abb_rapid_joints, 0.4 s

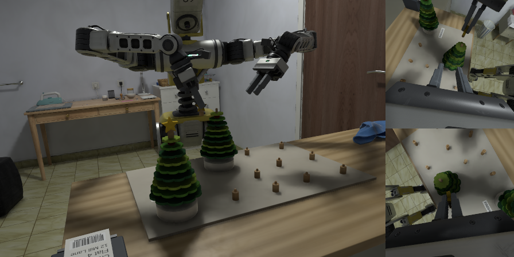R joints 104 32 -102 102 -72 61 -17, 435 -19 236, 3 39 -92, 100 -10 0, 9. L joints 103 69 -102 115 -58 51 -40, 427 162 265, 18 -68 -71, -97 -26 0, 31. Torso joints 423. Base. Camera 1312 -175 377, -96 13 -24, 15 99 -6
T_ROB_R: MoveAbsJ [104.1,31.5,-101.6,102.4,-72.1,61.4,-17.4], vmax, fine, tool0;
T_ROB_R: g_MoveTo 8.8;
T_ROB_L: MoveAbsJ [102.9,69.1,-101.9,114.6,-58.4,50.9,-40.3], vmax, fine, tool0;
T_ROB_L: g_MoveTo 30.6;
Set_torso [422.7];
Set_base [0.0,0.0,0.0];

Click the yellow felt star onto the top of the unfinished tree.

T_ROB_R: MoveAbsJ [103.9,26.7,-96.5,95.1,-64.8,69.4,-34.3], vmax, fine, tool0;
T_ROB_R: g_MoveTo 8.7;
Set_base [0.0,0.1,0.0];
